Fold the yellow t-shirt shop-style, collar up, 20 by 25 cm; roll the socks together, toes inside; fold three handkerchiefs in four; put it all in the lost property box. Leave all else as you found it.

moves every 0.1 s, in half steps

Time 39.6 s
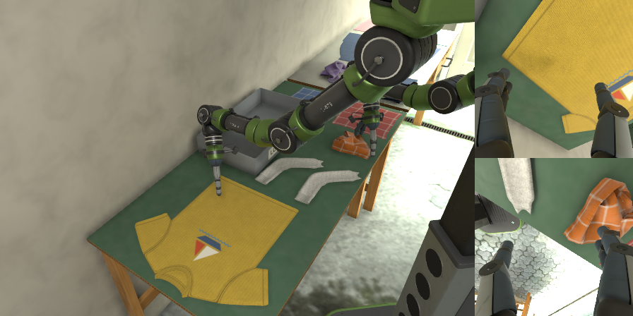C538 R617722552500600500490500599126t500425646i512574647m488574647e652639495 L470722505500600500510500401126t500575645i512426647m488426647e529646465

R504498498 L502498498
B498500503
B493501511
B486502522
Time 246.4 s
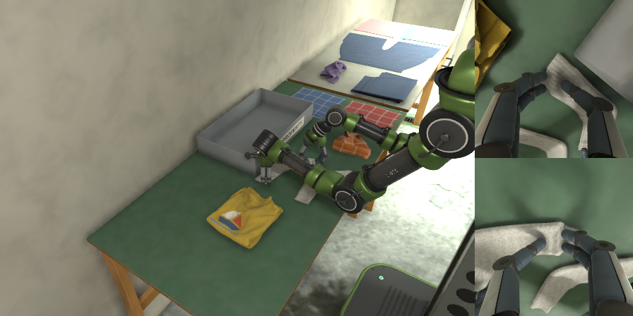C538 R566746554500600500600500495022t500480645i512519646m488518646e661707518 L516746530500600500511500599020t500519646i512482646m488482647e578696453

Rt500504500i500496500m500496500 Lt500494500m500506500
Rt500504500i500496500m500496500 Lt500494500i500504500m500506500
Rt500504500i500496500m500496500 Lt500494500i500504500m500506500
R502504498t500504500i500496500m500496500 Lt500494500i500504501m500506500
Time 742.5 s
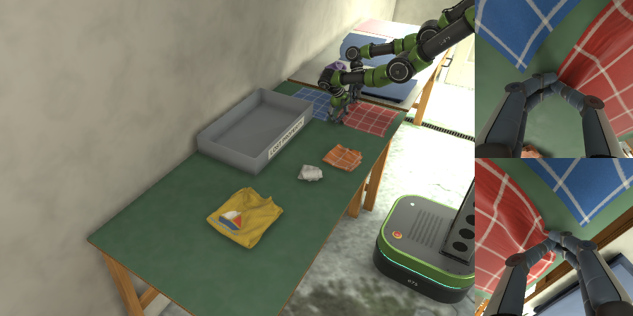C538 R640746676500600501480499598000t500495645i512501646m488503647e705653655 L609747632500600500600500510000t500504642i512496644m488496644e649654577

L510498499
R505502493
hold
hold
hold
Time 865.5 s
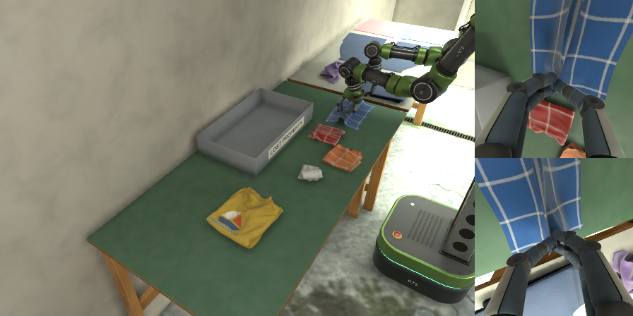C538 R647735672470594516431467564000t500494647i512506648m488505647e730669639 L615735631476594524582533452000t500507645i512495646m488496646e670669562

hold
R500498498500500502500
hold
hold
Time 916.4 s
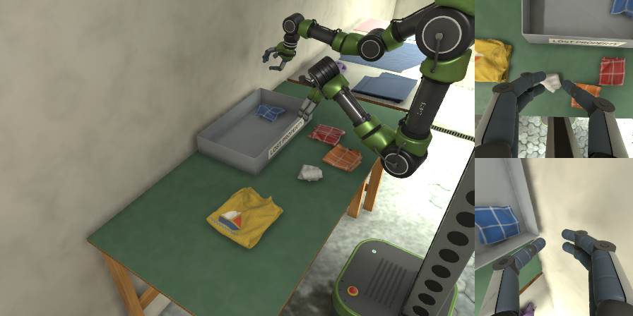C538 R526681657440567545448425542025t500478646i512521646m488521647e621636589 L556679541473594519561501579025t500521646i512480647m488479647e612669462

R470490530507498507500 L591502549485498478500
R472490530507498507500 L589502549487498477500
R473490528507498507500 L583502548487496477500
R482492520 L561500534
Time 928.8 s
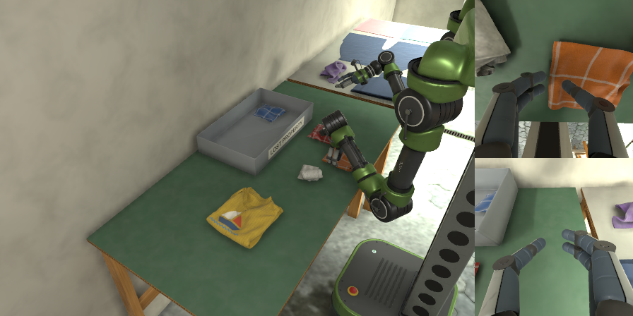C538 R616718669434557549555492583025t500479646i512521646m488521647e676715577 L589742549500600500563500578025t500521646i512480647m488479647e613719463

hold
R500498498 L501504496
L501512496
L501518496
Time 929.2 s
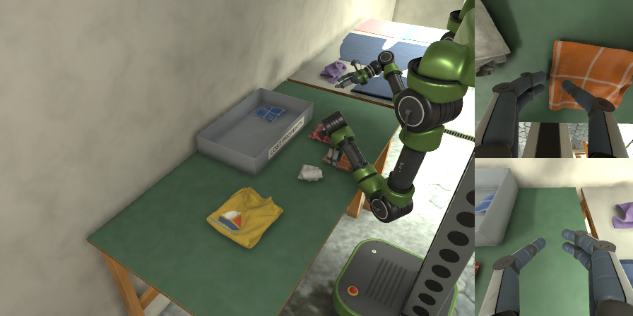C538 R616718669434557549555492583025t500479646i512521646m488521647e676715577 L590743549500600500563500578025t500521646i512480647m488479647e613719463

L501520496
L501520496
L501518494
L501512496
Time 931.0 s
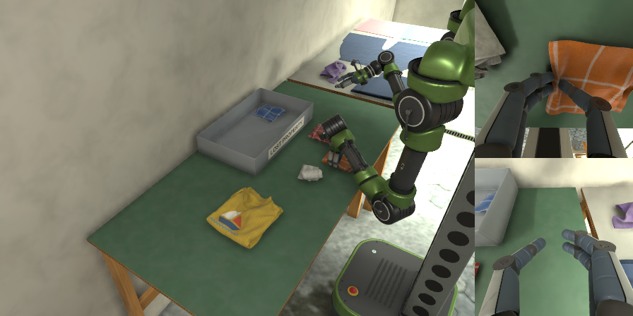C538 R616718669434557549555492583025t500479646i512521646m488521647e676715577 L590746548500600501563499578006t500516645i512492647m488494647e614720461

Lt500501501i500506500m500506500
Li500506500m500506500
Lt500498500i500503499m500504499
Lt500492497i500507496m500507496
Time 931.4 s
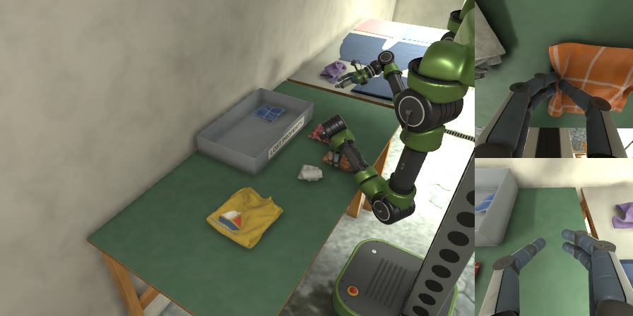C538 R616718669434557549555492583025t500479646i512521646m488521647e676715577 L590746548500600501563499578000t500515645i512497647m488499647e614719461

Lt500486494i500510494m500510494
Lt500485494i500511494m500511494
hold
Li500509496
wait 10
L500494498504500498500
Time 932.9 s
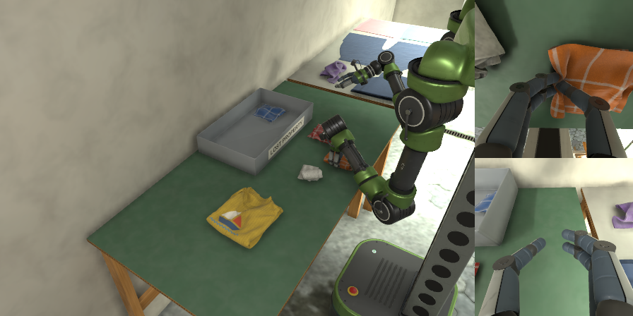C538 R616718669434557549555492583025t500479646i512521646m488521647e676715577 L590746548500600501563500578000t500512644i512499645m488499646e614720461

L498482500508500497500
L497470506511500494500
L496460513513500494500
L494454517513500494500
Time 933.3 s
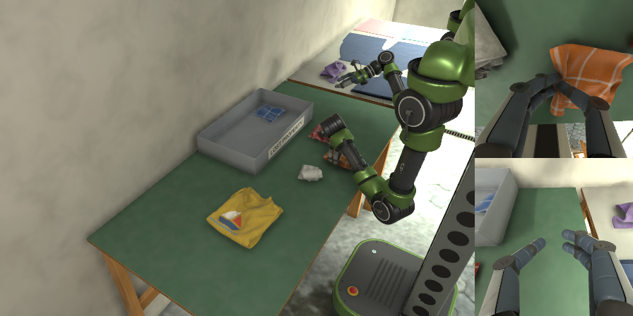C538 R616718669434557549555492583025t500479646i512521646m488521647e676715577 L589742550503600506563493578000t500512644i512499645m488499646e614720461

L493450521515500494500
L489444526517500494500
L484438532523500493500
L479432543525498493500
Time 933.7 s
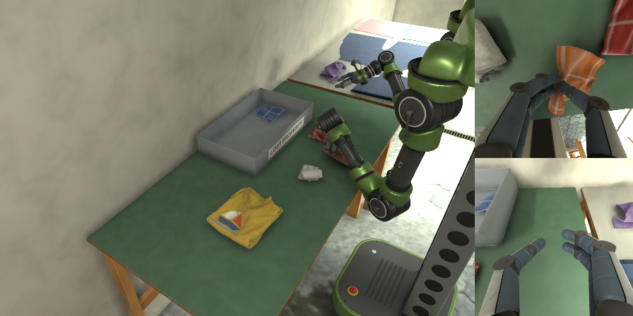C538 R616718670434557549555492583025t500479646i512521646m488521647e676715577 L587733555507598517562483576000t500512644i512499645m488499646e612719464

L476426551527498492500
L475422558527498492500
L475422560527498492500
L475426560527500492500
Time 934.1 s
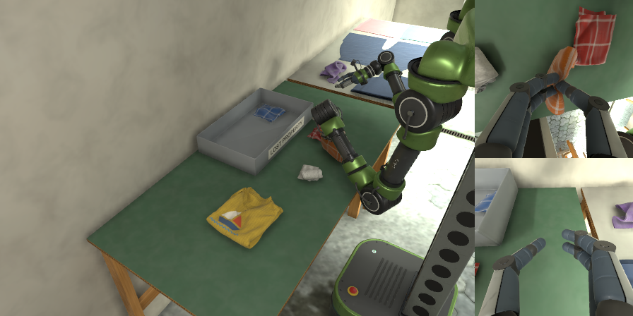C538 R616718670434557549556492583025t500479646i512521646m488521647e676715577 L583721565511594531560469574000t500512644i512499645m488499646e607718471

L475428558523502493500
L477432557521502493500
L477432557521502493500
L479434557521502493500
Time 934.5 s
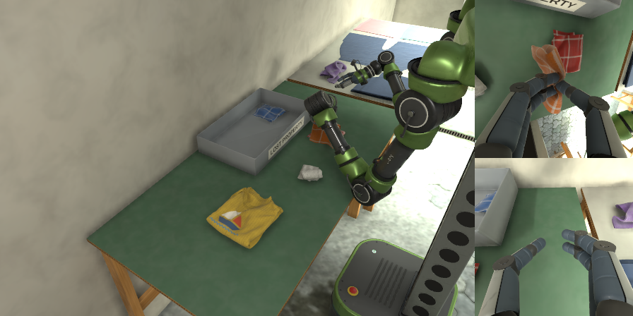C538 R616718670434557549556492583025t500479646i512521646m488521647e676715577 L580711574514590541560459569000t500512644i512499645m488499646e601716479

L479434557521504493500
L479436559521504493500
L481440557519504493500
L487456540
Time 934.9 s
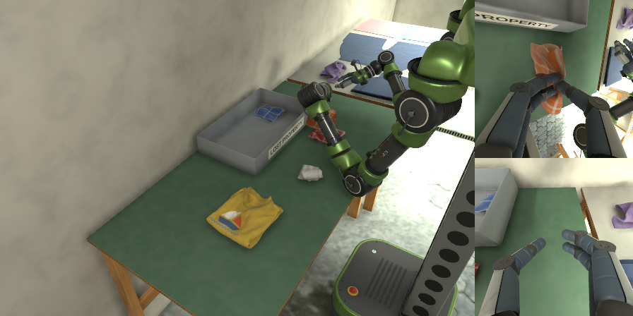C538 R616718670434557549556492583025t500479646i512521646m488521647e676715577 L577699585519584551559448562000t500512644i512499645m488499646e596713487

L493474521508500497500
hold
hold
hold
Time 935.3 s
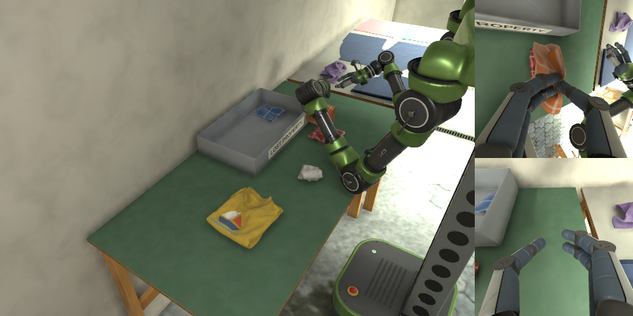C538 R616718669434557549555492583025t500479646i512521646m488521647e676715577 L576697587520582553558447561000t500512644i512499645m488499646e594712489

hold
hold
hold
hold
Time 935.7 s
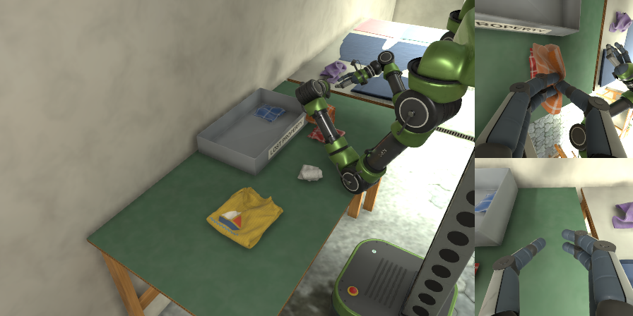C538 R616718670434557549555492583025t500479646i512521646m488521647e676715577 L576697587520582553558447561000t500512644i512499645m488499646e594712489

hold
hold
hold
hold
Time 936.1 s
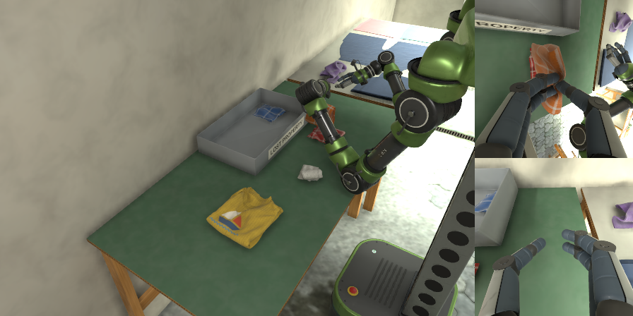C538 R616718670434557549555492583025t500479646i512521646m488521647e676715577 L576697587520582553558447561000t500512644i512499645m488499646e594712489

hold
hold
hold
hold
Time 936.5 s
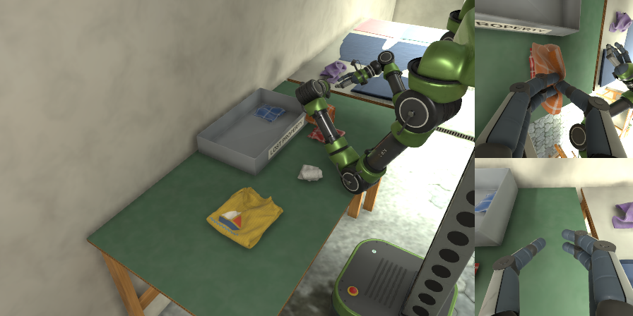C538 R616718670434557549555492583025t500479646i512521646m488521647e676715577 L576697587520582553558447561000t500512644i512499645m488499646e594712489

hold
hold
hold
hold
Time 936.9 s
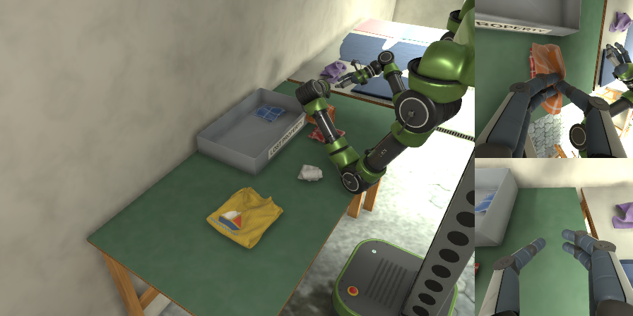C538 R616718670434557549555492583025t500479646i512521646m488521647e676715577 L576697587520582553558447561000t500512644i512499645m488499646e594712489

hold
hold
hold
hold
hold
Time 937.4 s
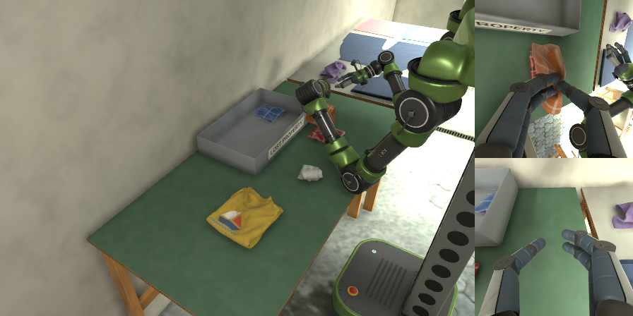C538 R616718670434557549555492583025t500479646i512521646m488521647e676715577 L576697587520582553558447561000t500512644i512499645m488499646e594712489

L495484521502500500500
L490468544
L484456563504502499500
R500498498 L481456569
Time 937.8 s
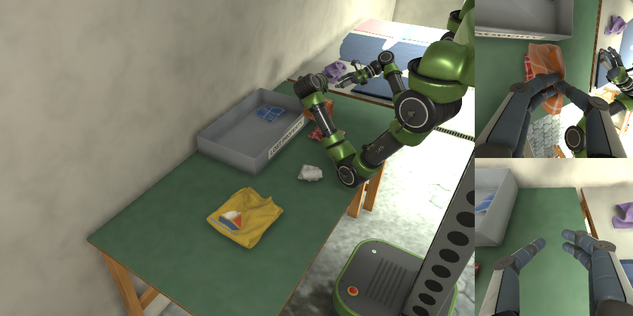C538 R616718669434557549556492583025t500479646i512521646m488521647e676715577 L575693594520582554559446560000t500512644i512499645m488499646e591709494

L479460569504500499500
L477464570504500499500
L477472570
L477480572504500501500
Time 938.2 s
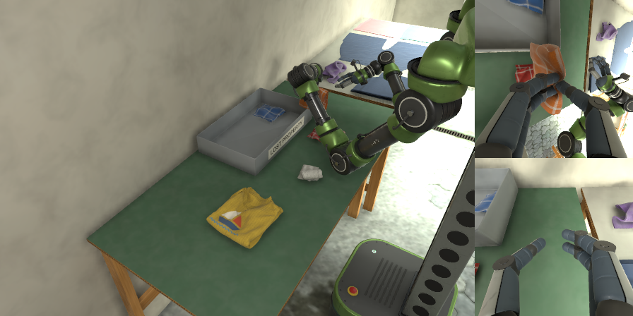C538 R616718669434557549556492583025t500479646i512521646m488521647e676715577 L571688606521581555559445559000t500512644i512499645m488499646e587703504

L475488572504500499500
L471494574
L468496577
L466498577
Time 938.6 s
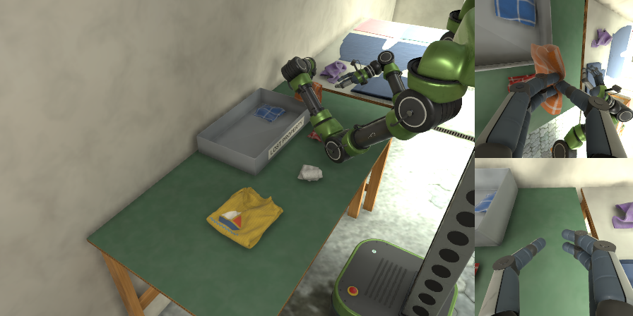C538 R616718670434557549556492583025t500479646i512521646m488521647e676715577 L567687617521580556558444559000t500512644i512499645m488499646e583696512

L466500577500500500500
L467500575
L473500568
L476502562
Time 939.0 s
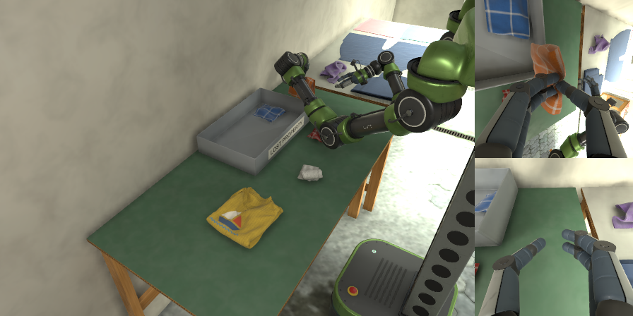C538 R616718670434557549556492583025t500479646i512521646m488521647e676715577 L562687630522580555558444559000t500512644i512499645m488499646e579687520

L481510555500498500500
L482522549
L488542544
L489562538
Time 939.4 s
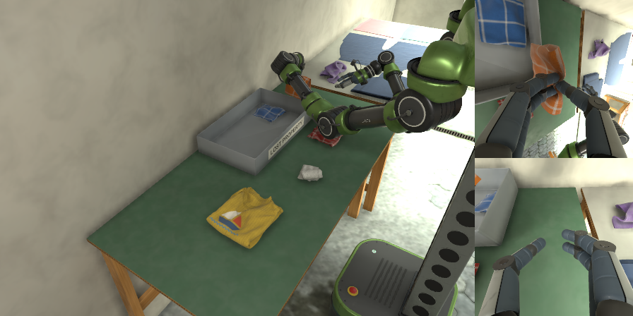C538 R616718669434557549556492583025t500479646i512521646m488521647e676715577 L558692640522581555558444559000t500512644i512499645m488499646e577680525

L492578533
L495584527
L498564516
hold
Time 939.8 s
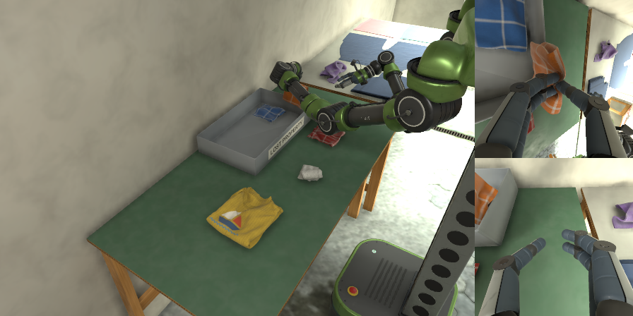C538 R616718670434557549556492583025t500479646i512521646m488521647e676715577 L557704645522581555558444559000t500512644i512499645m488499646e577677528

hold
hold
hold
hold
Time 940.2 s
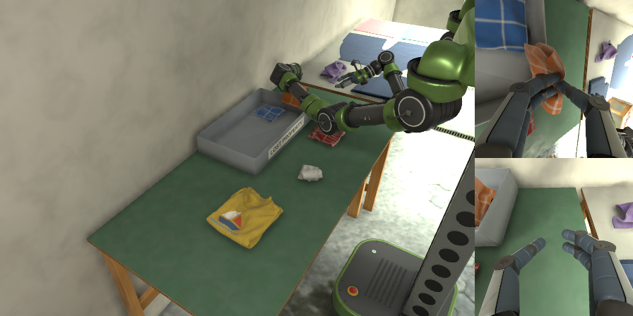C538 R616718669434557549555492583025t500479646i512521646m488521647e676715577 L557705645521581555558444559000t500512644i512499645m488499646e577677528

hold
hold
hold
L502512498
L502528498
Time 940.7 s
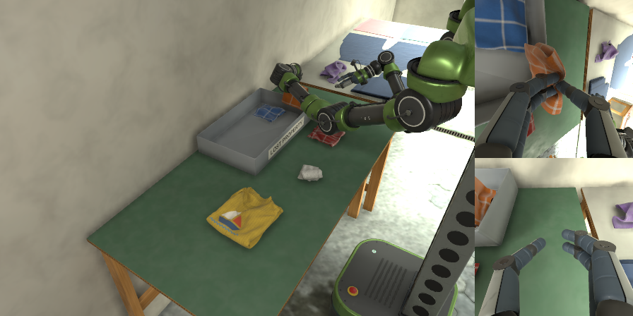C538 R616718669434557549555492583025t500479646i512521646m488521647e676715577 L557706645521581555558444559000t500512644i512499645m488499646e577677528

L502540498
L499544496
L499544496
L499546496
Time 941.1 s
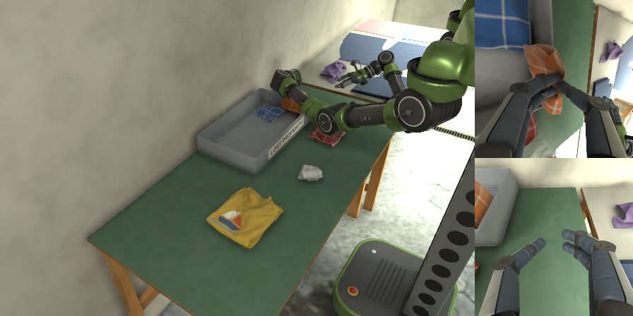C538 R616718670434557549555492583025t500479646i512521646m488521647e676715577 L557713645521581555558444559000t500512644i512499645m488499646e577677527

L499544492
L494544489
L490544483
L487544477
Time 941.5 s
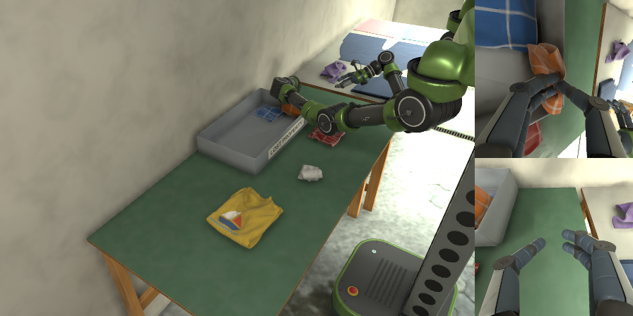C538 R616718669434557549555492583025t500479646i512521646m488521647e676715577 L556721644522581555558444559000t500512644i512499645m488499646e577678527

L484542472
L482542468
L478540467
L478540467
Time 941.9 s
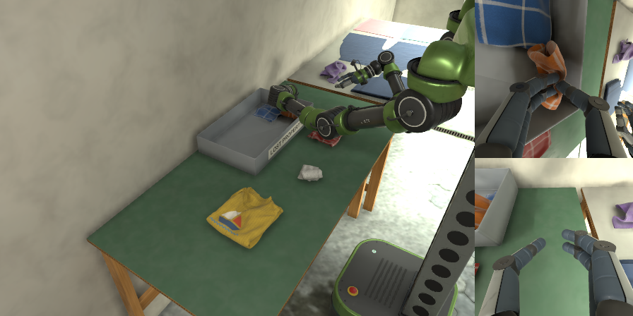C538 R616718669434557549555492583025t500479646i512521646m488521647e676715577 L553728639521581555558444559000t500512644i512499645m488499646e576680525

L477540465
L477540461
L475536461
L475532463
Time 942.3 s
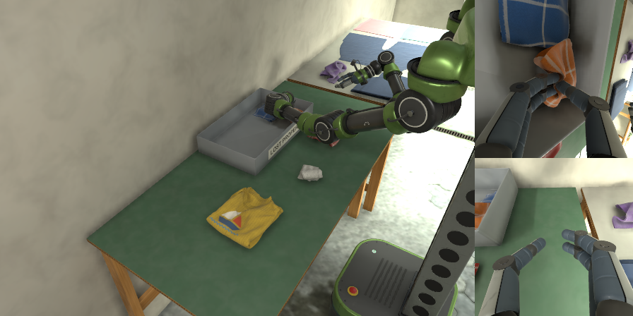C538 R616718669434557549555492583025t500479646i512521646m488521647e676715577 L549735634521581555558444559000t500512644i512499645m488499646e574682522

L477528465
L479526466
L482524468
L482520470
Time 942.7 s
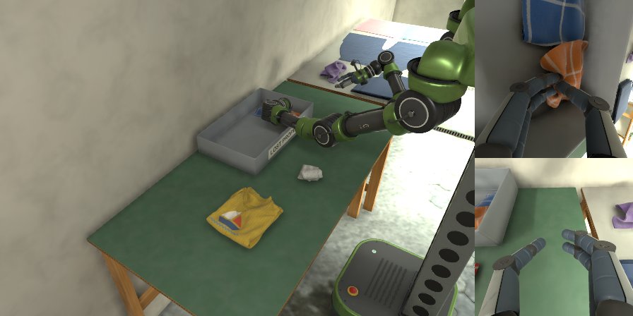C538 R616718669434557549555492583025t500479646i512521646m488521647e676715577 L545739629521581555558444559000t500512644i512499645m488499646e572684519

L482518472
L483516474
L484514474
L487510476
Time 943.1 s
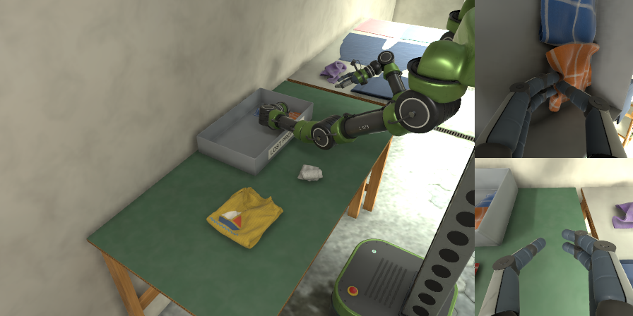C538 R616718669434557549555492583025t500479646i512521646m488521647e676715577 L543742626521581555558444559000t500512644i512499645m488499646e571685517

L491506481
hold
hold
hold
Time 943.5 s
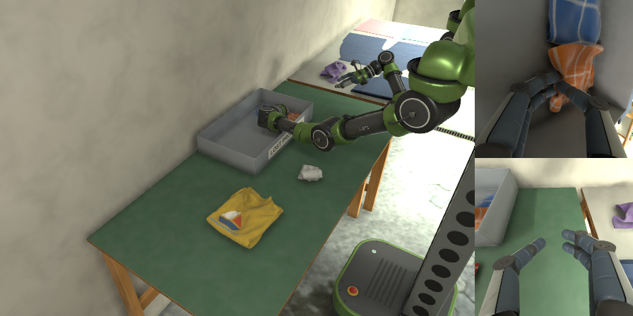C538 R616718669434557549555492583025t500479646i512521646m488521647e676715577 L542743624521581555558444559000t500512644i512499645m488499646e571686516

hold
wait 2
L502496500t500489495i500508496m500509495
L504494499t500496498i500499499m500500498
L504494501t500505501i500487501m500487500
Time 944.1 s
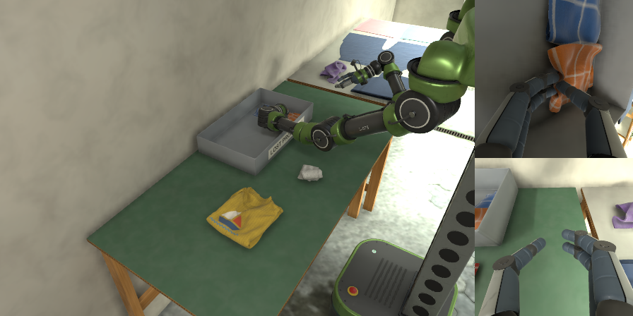C538 R616718669434557549555492583025t500479646i512521646m488521647e676715577 L542743624521581555558444559000t500512644i512499646m488499646e571685516

L506492501t500509502i500481501m500481501
Lt500511502i500481501m500481501
L506492501t500507501i500489501m500489501
L504494499t500502500m500496500
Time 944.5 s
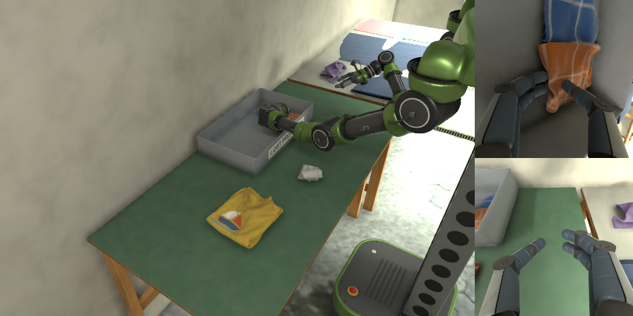C538 R616718669434557549555492583025t500479646i512521646m488521647e676715577 L542742624521581555558444559021t500520645i512482646m488482646e571686516

L504494499
L504494499
L502494498
L499496492498500502500
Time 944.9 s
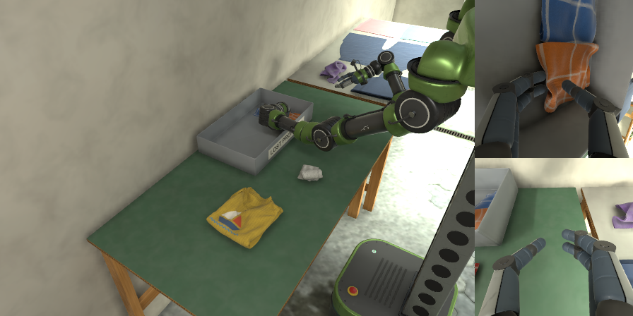C538 R616718669434557549555492583025t500479646i512521646m488521647e676715577 L543742625521581555558444559024t500521645i512480647m488480646e571686516

L494498487496500502500
L490498483493498505500
L489498481493498505500
L489498481491498507500
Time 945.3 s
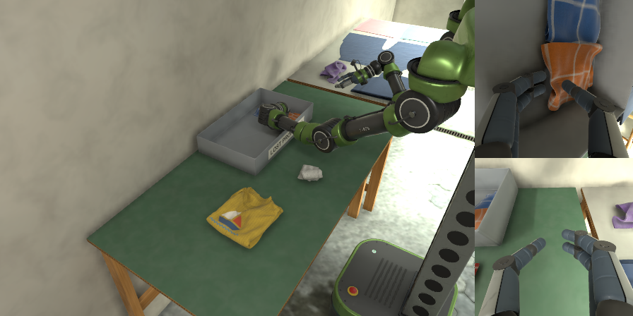C538 R616718669434557549555492583025t500479646i512521646m488521647e676715577 L541742623519583553559447561024t500521645i512480647m488480646e572687515

L489498481491498507500
L490498483491498507500
L490496483493498505500
L492492483
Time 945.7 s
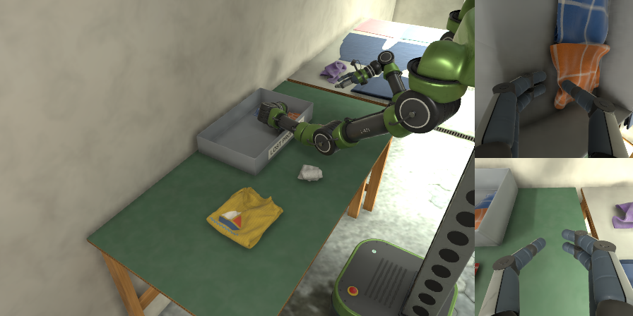C538 R616718669434557549555492583025t500479646i512521646m488521647e676715577 L539742621516586549560453564024t500521645i512480647m488480646e572688514

L492488483496500502500
L492480485
L494472487
L499460492497500504500
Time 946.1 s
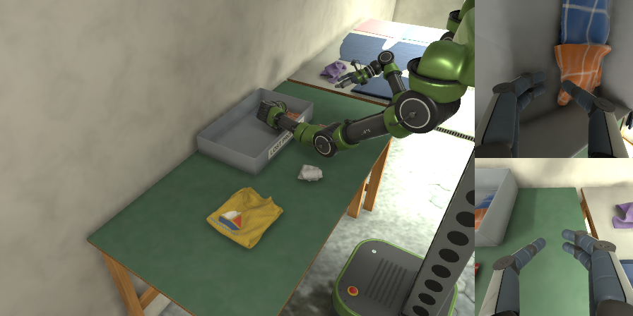C538 R616718669434557549555492583025t500479646i512521646m488521647e676715577 L538739618515587547560454565024t500521645i512480647m488480646e572690513

L504448498493500507500
L511434507489500509500
L518422514489500511500
L525406521489500511500
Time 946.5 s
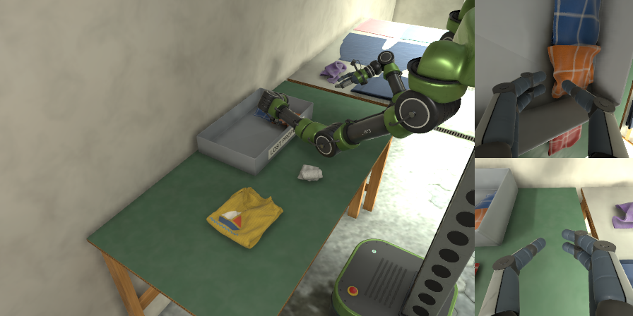C538 R616718669434557549555492583025t500479646i512521646m488521647e676715577 L539730619511590543562460567024t500521645i512480647m488480646e574690514

L529402522489500511500
L522424517491500509500
hold
hold
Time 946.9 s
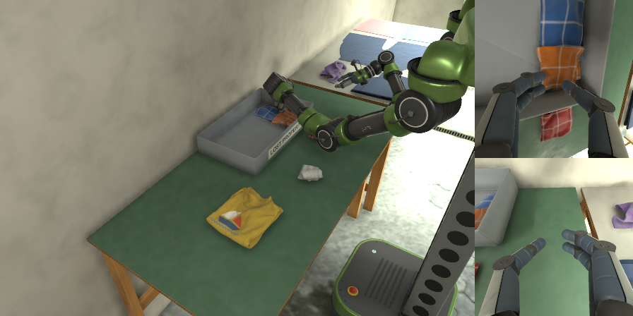C538 R616718670434557549556492583025t500479646i512521646m488521647e676715577 L543718622505592538564467569024t500521645i512480647m488480646e576687518

hold
hold
hold
R502494498 L501494496
R502484498e498486502 L501484496e498482502
